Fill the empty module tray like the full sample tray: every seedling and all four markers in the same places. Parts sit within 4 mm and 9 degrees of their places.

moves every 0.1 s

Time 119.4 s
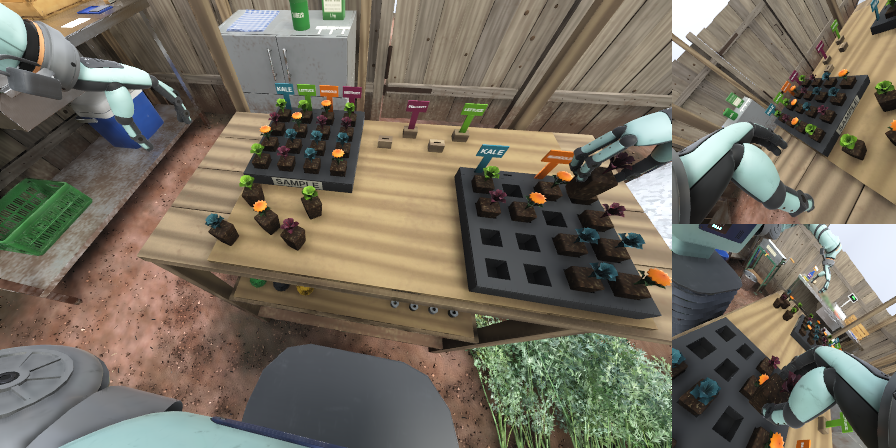C557 R597564314499600501403499526029t513517604i518558605m503558605e628558249 L430552335500600500457500410063t512498604i518422606m503423605e377508254 E510546

R514536498
R504530499
R500518499
R499507499500500499500t499510498
hold
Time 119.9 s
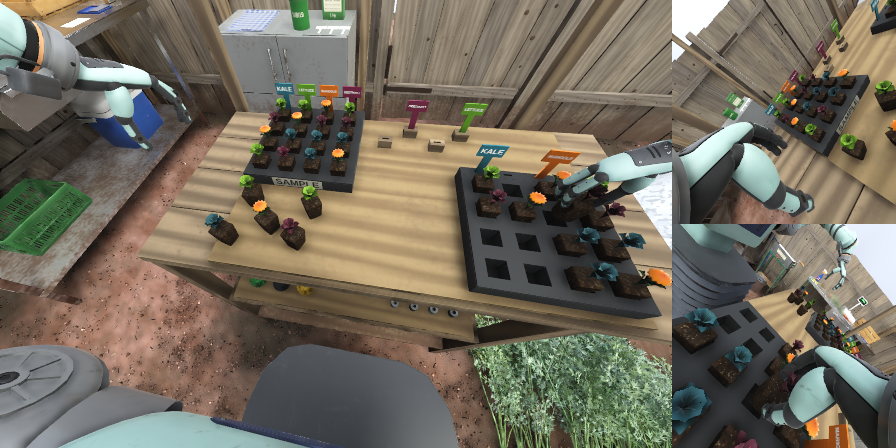C557 R603579314500600500402500519029t513517604i518558605m503558605e627565246 L430552335500600500457500410063t512498604i518422606m503423605e377508254 E510546

hold
hold
hold
hold
R498498499
hold
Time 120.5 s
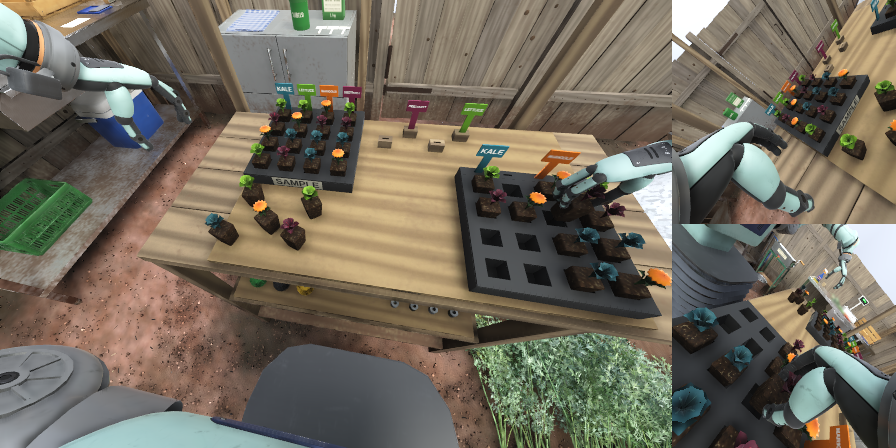C557 R602579314500600500402500519029t512517604i518558605m503558605e627565246 L430552335500600500457500410063t512498604i518422606m503423605e377508254 E510546

Rt501510498
R500499499
hold
R500500499e498505503
R499505499
R498511499
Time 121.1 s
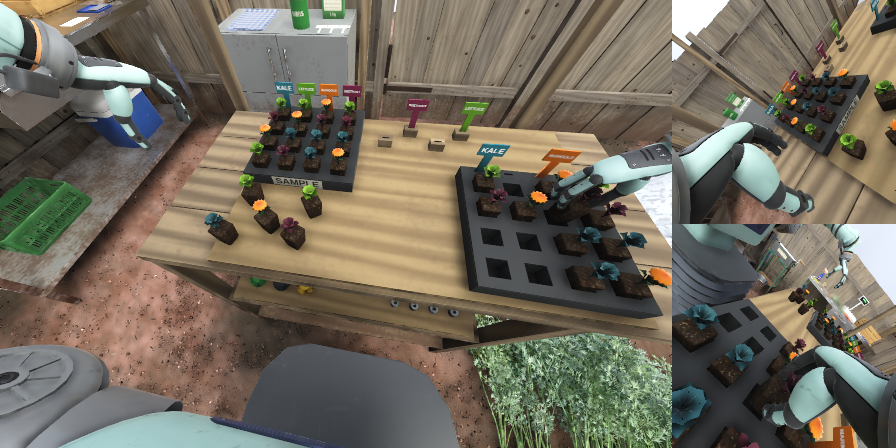C557 R602581314500600500402500519029t512517604i518558605m503558605e627567247 L430552335500600500457500410063t512498604i518422606m503423605e377508254 E510546

R499515498
R499516498
R499512499
R500508499
hold
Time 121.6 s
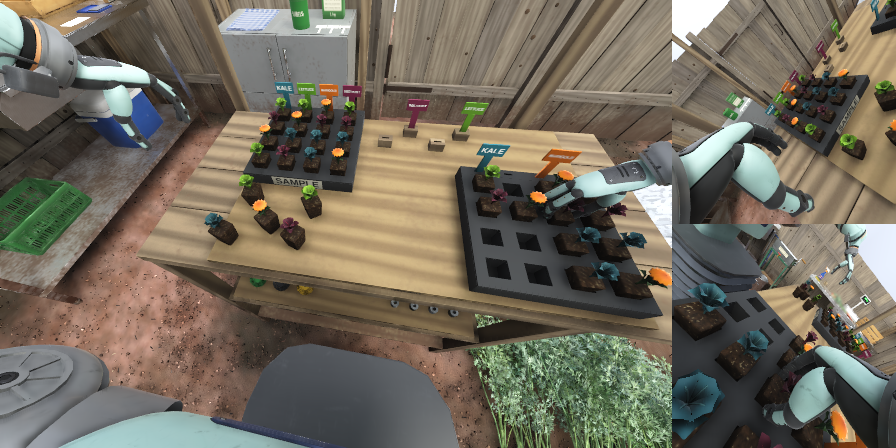C557 R602588313500600500402500519029t512517604i518558605m503558605e625572245 L430552335500600500457500410063t512498604i518422606m503423605e377508254 E510546

hold
hold
R500500499t501508499i500495499m500497499 L506502495500504500500
Rt500503500i500498500m500499500 L514505490500509500500
Rt500499500i500501500m500501500 L519506487500513500500
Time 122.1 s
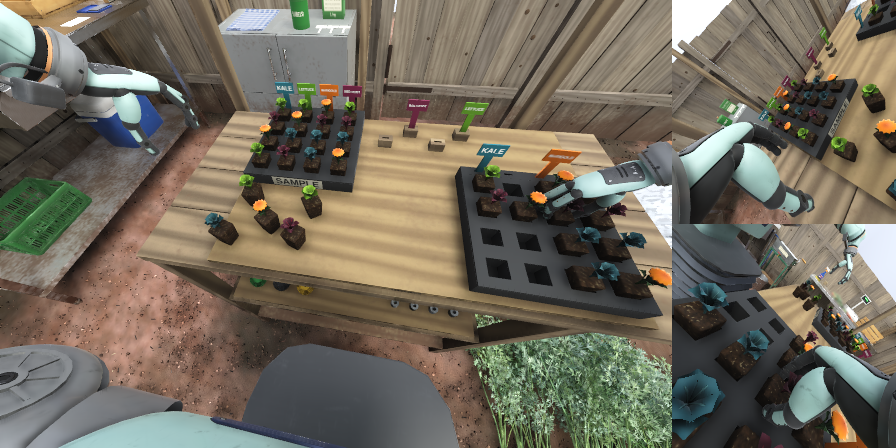C557 R602588314500600500402500519029t512516604i518558605m503558605e625572245 L433553333500600500451500413063t512498604i518422606m503423605e377509254 E510546

R500499499t500499500i500501500 L520507487500516500500
R500497499t500498500i500502500m500502500 L520507487500518500500
R500493499t500498500i500502500m500503500 L518506488500518500500
R500483499t500495500i500507500m500507500 L517506488500518499500
R499474499500502500500t501496500 L516506489500518499500
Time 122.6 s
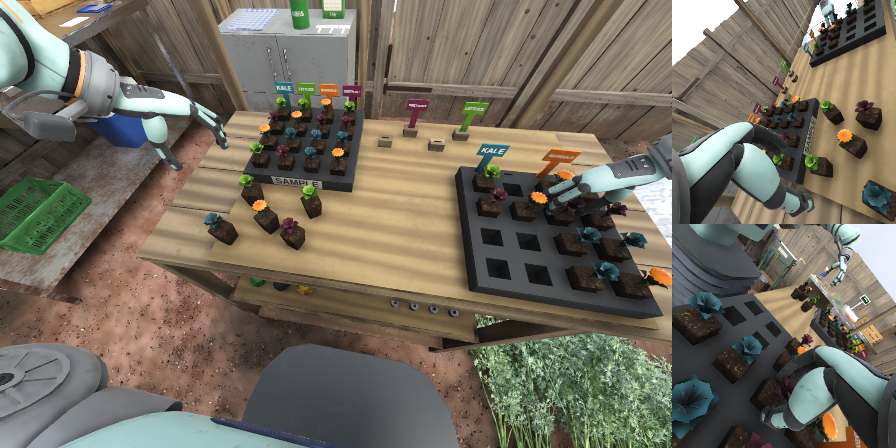C557 R602584313500600500402500520040t512512604i518564606m503564605e626570246 L445558326500600500423500436063t512498604i518422606m503423605e375515259 E510546

R499473498500508500500t501498500e503490500 L515506489500518500500
R499477497501514500500t501501500e503495496 L514506490500518500500
R500480496501517500500m501500500 L514505490500518500500
R501483496500518501500 L514505490500517500500
R501485496500518501500 L514505490500517500500
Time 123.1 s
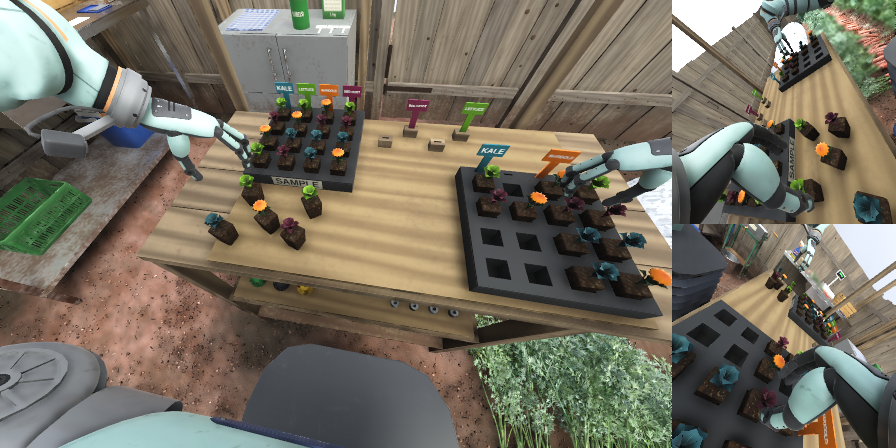C557 R602573312500600500411500547042t513512604i518567605m504567605e629565242 L453562322500600501406500465063t512498604i518422606m503423605e374526269 E510546

R500486496500517500500 L514505491500518500500
R500487495500517500500 L514505491500518499500
R500487495500518500500 L514506491499518500500
R500487495500518500500e503495491 L514506490500518500500
R500488495500517500500 L514506490500518500500
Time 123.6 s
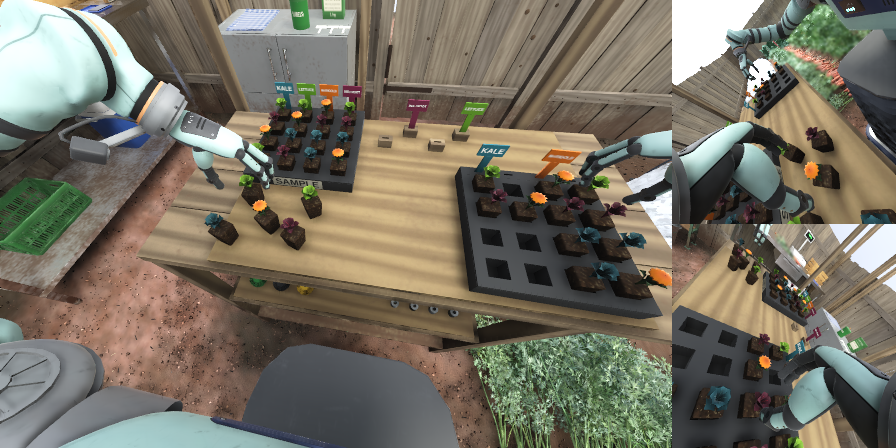C557 R602566310500600500432500573042t513512604i518567605m504567605e631561235 L461566317500600500400500499063t512498604i518422606m503423605e377538281 E510546

R499488495500517501500 L515506490500517500500
R500488495500517501500 L516507490500517500500
R500487494501517500500 L516508489500518500500
R500487494500518500500 L516508489500518500500
R500487494500518500500 L517509489500518500500
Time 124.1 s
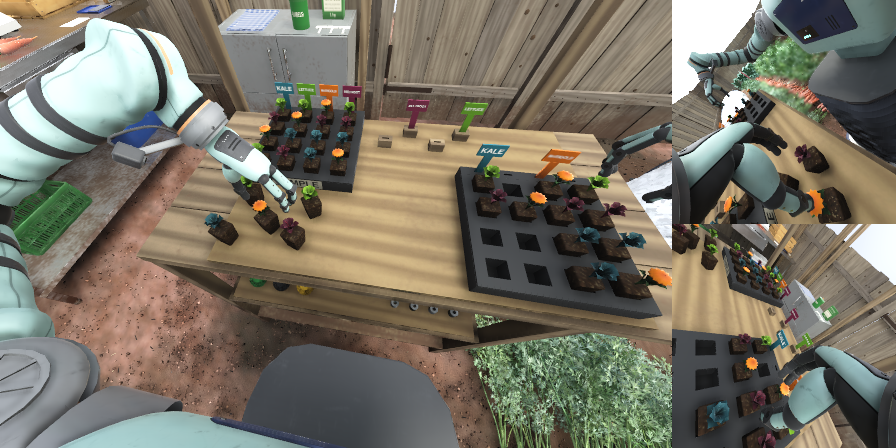C557 R602560308500600500461500592042t513512604i518567605m504567605e633554229 L470571312500600500406499533063t512498604i518422606m503423605e384546292 E510546

R500486493500517500500e502484492 L518511488500517500500
R500485492500517500500e502484491 L516512489500514499500
R500485492500517500500 L513511492500511499500
R499485492500514500500 L507507495500506500500
R499487493500510500500 L502503497500502500500
